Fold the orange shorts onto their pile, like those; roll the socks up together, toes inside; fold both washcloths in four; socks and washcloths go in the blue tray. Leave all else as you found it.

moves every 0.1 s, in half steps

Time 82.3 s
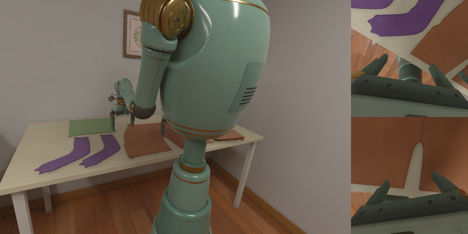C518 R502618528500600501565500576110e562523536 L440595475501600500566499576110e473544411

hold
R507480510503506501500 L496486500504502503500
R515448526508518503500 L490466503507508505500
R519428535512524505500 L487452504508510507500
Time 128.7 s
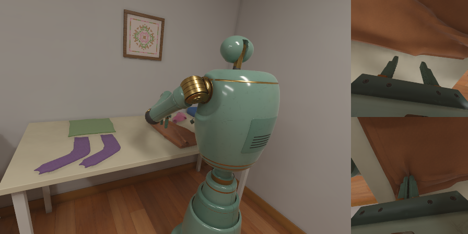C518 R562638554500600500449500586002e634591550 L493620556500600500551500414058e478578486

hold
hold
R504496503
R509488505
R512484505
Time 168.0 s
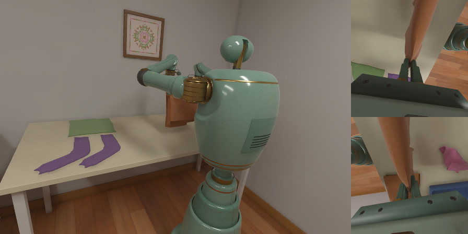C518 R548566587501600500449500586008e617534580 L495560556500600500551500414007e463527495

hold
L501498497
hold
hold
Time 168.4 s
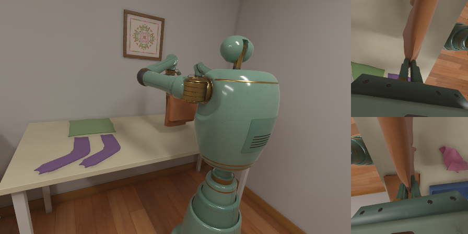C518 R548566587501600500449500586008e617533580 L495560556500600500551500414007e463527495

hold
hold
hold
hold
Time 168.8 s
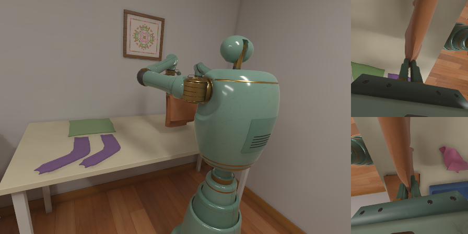C518 R548566587501600500449500586008e617533580 L495560556500600500551500414007e463527495

hold
hold
hold
hold
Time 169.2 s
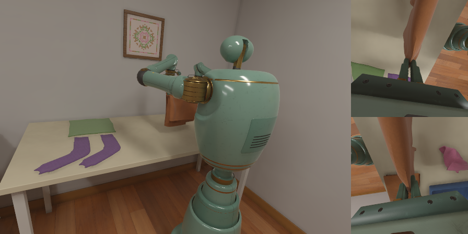C518 R548566587501600500449500586008e617533580 L495560556500600500551500414007e463527495

hold
hold
hold
hold
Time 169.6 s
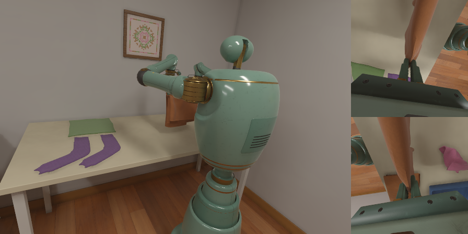C518 R548566587501600500449500586008e617533580 L495560556500600500551500414007e463527495

hold
hold
hold
hold
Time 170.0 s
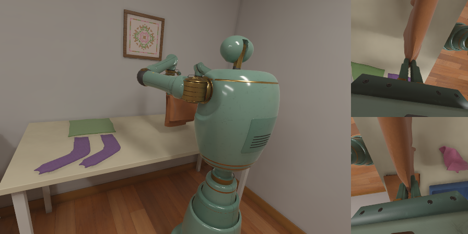C518 R548566587501600500449500586008e617533580 L495560556500600500551500414007e463527495

hold
hold
hold
hold
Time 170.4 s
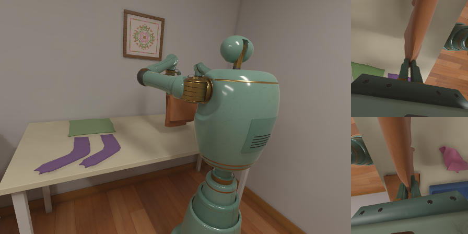C518 R548566587501600500449500586008e617533580 L495560556500600500551500414007e463527495

hold
hold
B500499500
B499495499
B497488498
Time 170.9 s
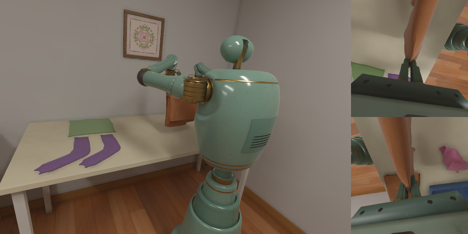C518 R549566587501600500449500586008e618533580 L496560556500600500551500414007e464527496

L504496500500500500500 B495480496
L506496499 B493473495
B492467494
B491462493
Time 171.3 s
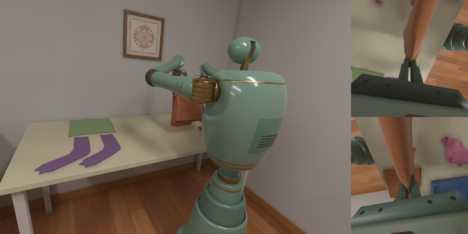C518 R562566591501600500450500587008e630533583 L509560560500600500550500413007e475527500

B489457492
B488453491
B487449490
B487448490
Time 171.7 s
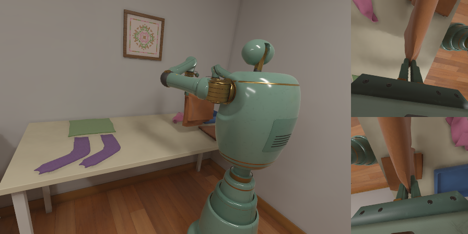C518 R583566596501600500452500588008e654533586 L528560567500600500548500412007e497527508

B487447490
B488449490
B488449491
B488451491
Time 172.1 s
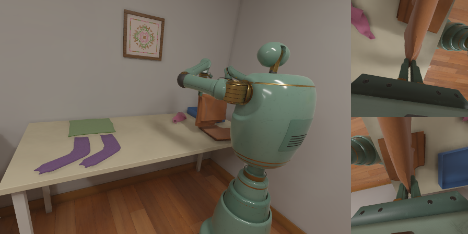C518 R613566602501600500455500589008e680533590 L557560575500600500545500411007e521527517

B489456491
B490460492
B491466494
B493471495
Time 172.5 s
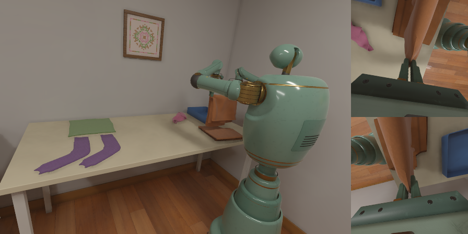C518 R634566606501600500457500590008e701533592 L578560580500600500543500410007e540527523

B495479496
B496486497
B498493499
hold
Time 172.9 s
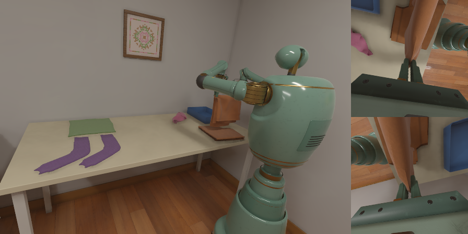C518 R642566607500600500458500591008e709533593 L586559582500600500542500409007e547527525

hold
hold
hold
hold
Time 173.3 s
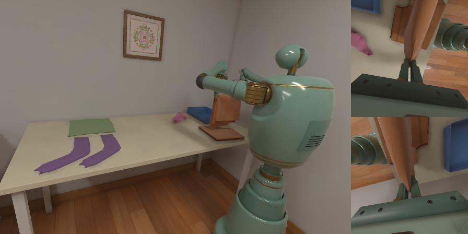C518 R642566607501600500458500591008e709533593 L586560582500600500542500409007e547527525

hold
hold
hold
hold
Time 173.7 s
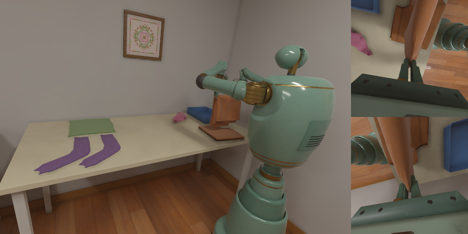C518 R642566607501600500458500591008e709533593 L586560582500600500542500409007e547527525

R493500517505500502500 L492500515505500502500
R482502536512502505500 L483502533512500505500
R479502544514502506500 L478502542514502506500
R479502544514502506500 L480500541514502506500
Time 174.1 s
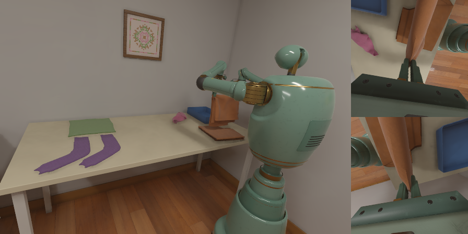C518 R639566612499600505458495591008e706536593 L583560587498600505542506409007e548529526

R478502542514502506500 L480500541514502506500
R478500542514500506500 L480500541514500506500
R479500544515500508500e477528494 L480502541514500506500
R479500544515502508500 L480500541514502506500
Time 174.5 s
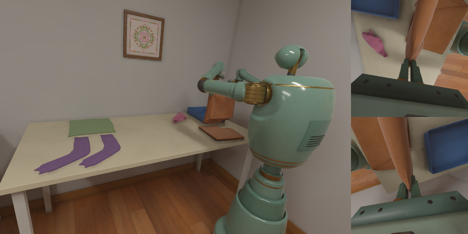C518 R635567622494599514459485590008e701540592 L579561596494599515541516410007e551533528

R479502544514502506500 L479500539514502506500e517526512
R479500544517502507500 L480498541515500508500e519526511
R480500541517502507500 L479500539515500508500
R479500544515500508500 L480500541514502506500
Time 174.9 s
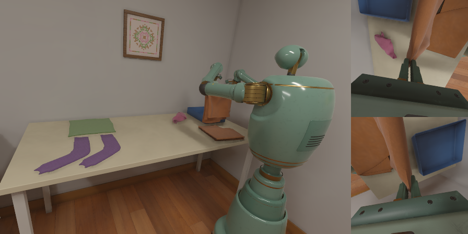C518 R629568633489596526461472588008e696544590 L574561606489596526539528412007e555538531

R479500544514500506500 L480500541514502506500
R479500544514502506500 L480500541515500508500
R479498544517502507500 L480498541515500508500
R479498539515502508500 L483496537514502506500
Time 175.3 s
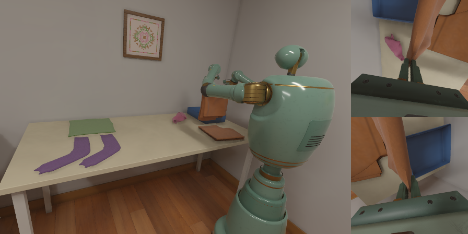C518 R625569642485593535463462585008e691544589 L569562615485592535537538415007e558540533

R487498524509500505500 L488498521
R497496508505500502500 L496498506505500502500
hold
hold
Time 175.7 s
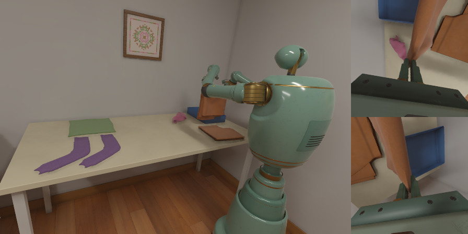C518 R623569646484591539464458583008e690544589 L568562618484591539536542416007e559541533

hold
hold
hold
hold
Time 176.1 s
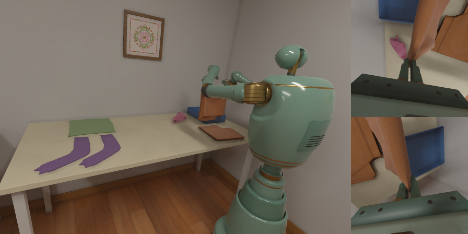C518 R623569646484591539464458583008e690544589 L568562618484591539536542417007e559541533

hold
hold
hold
hold
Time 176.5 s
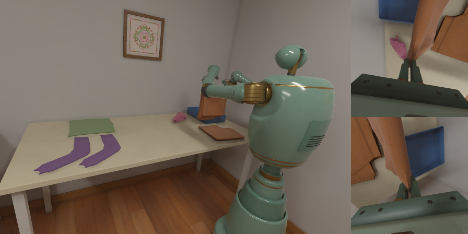C518 R623569646484591539464458583008e690544589 L568562618484591539536542417007e559541533

hold
hold
hold
hold
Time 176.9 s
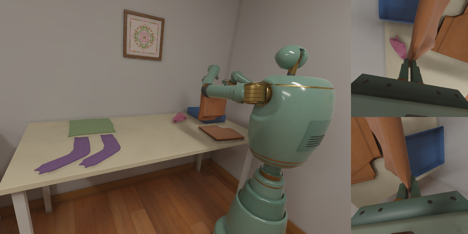C518 R623569646484591539464458583008e690544589 L568562618484591539536542417007e559541533

hold
hold
hold
hold
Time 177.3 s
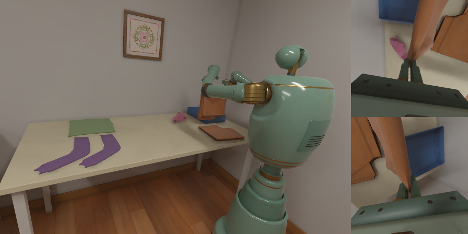C518 R623569646484591539464458583008e690544589 L568562618484591539536542417007e559541533

hold
hold
hold
hold
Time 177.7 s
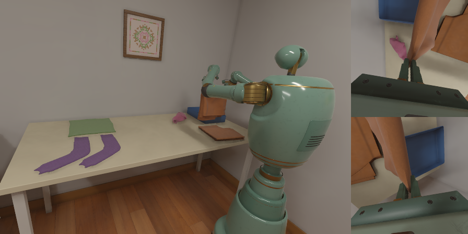C518 R623569646484591539464458583008e690544589 L568562618484591539536542417007e559541533

hold
hold
hold
hold
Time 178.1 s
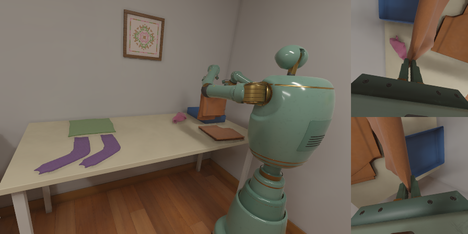C518 R623569646484591539464458583008e690544589 L568562618484591539536542417007e559541533

hold
hold
hold
hold
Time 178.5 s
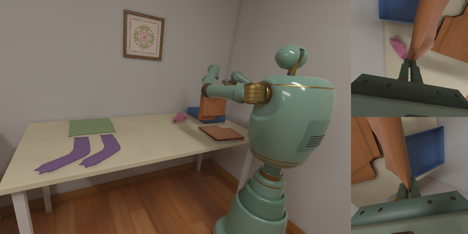C518 R623569646484591539464458583008e690544589 L568562618484591539536542417007e559541533

hold
hold
hold
hold
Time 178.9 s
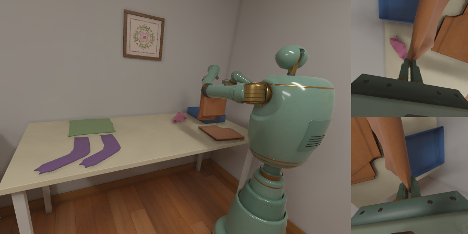C518 R623569646484591539464458583008e690544589 L568562618484591539536542417007e559541533

hold
hold
hold
R501518497 L501518497
R502540495 L502538495
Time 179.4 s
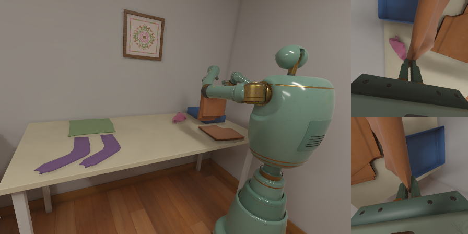C518 R623572645484591539464458583008e690545588 L568565618484591539536542417007e559542533

R502548495 L502548495
R502544495501500502500 L502546495
R507538483504500503500 L507538483503500501500
R513530471505500502500 L513530471505500502500
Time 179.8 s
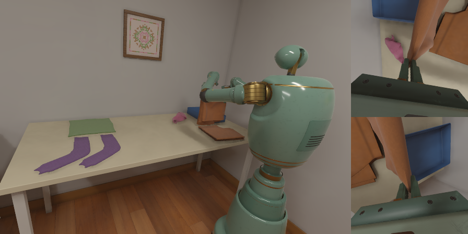C518 R624581643483590540465456583008e694552588 L569575616483590540535543417007e557549530

R515526466505500502500 L515528466505500502500
R515526466506500504500 L514528464505500502500
R515528468506500504500 L513528467506500504500
R514528469505500502500 L515528466506500504500
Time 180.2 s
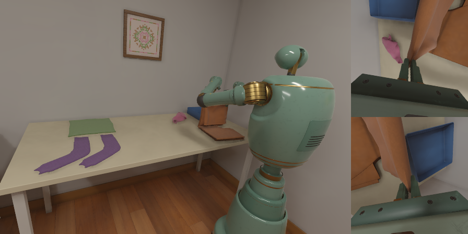C518 R627587637481588544466452581008e702559586 L571580609481588544535547419007e553556523

R512526470505500502500 L515526468505500502500
R513524471506500504500 L512526470505500502500
R513524471506500504500 L513526471506500504500
R511524472505500502500 L513524471506500504500
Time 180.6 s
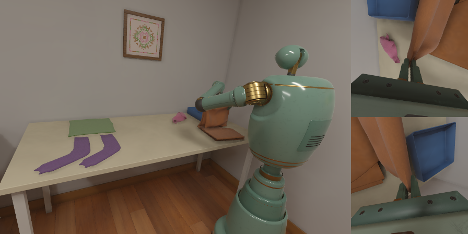C518 R630593630479585548467447578008e708565584 L575587602479585548533552422007e550561518

R511524472505500502500 L512524470505500502500
R511524472506500504500 L510526471505500502500
R513524471506500504500 L511526472506500504500
R514524473508500503500 L513524471508500503500
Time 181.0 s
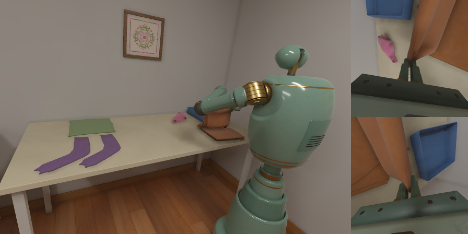C518 R632599624478582552468443576008e713571581 L577593596478582552532557424007e548566512

R512524474508500503500 L513524471508500503500
R512522474505500502500 L511524472506500504500
R507514483503500501500 L507514483
hold
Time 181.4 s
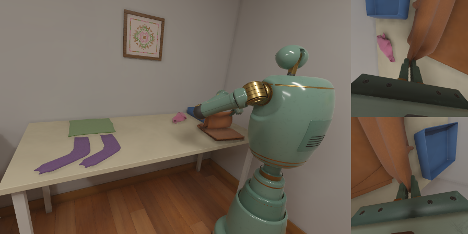C518 R634603620477580555469440574008e717574579 L579597591477580555531560426007e547570507

hold
R500498500
hold
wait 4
R505508488505500502500 L505510487505500502500
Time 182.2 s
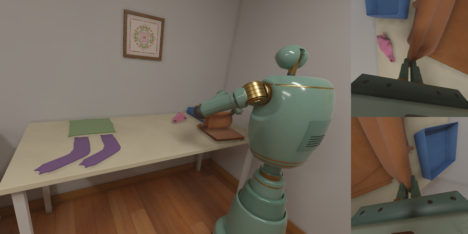C518 R634603620477580555469440574008e717574579 L579597591477580555531560426007e547570507

R508520476509500505500 L510522475508500503500
R510524471509500505500 L511526468509500505500
R510522471509500505500 L511524468509500505500
R509522473508500503500 L508524471508500503500
